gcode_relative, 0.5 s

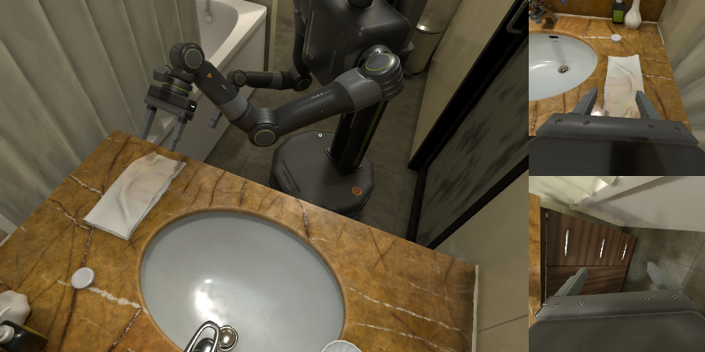R 493 -150 569, 67 47 -57, -19 -63 -75, 110. L 700 200 923, 57 52 -63, 68 -74 0, 70. Camera 679 778 1527, -25 -53 -81, -93 37 4

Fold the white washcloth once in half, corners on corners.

T2 G91 G1 X-35.6 Y-47.7 Z15.8 A-0.6 B1.2 C-2.9 S69.9
